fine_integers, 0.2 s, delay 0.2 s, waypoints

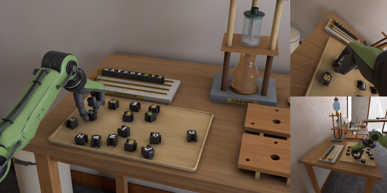R 479 -178 21, 0 -6 -100, 100 0 0, 12, tips 15 29 124, 15 68 125, 7 44 68, -10 41 61. Base. Camera -245 -778 596, 76 44 -49, 50 -87 0
47879,-17826,2109,21915,21957,-629,1245,1495,2852,12433,1485,6829,12509,683,4364,6824,-978,4123,6060,0,0,0

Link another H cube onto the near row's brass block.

48027,-17280,2509,23105,21388,60,1786,1495,2454,12432,1482,6797,12499,583,4406,7155,-978,4022,6474,31,-1,-3
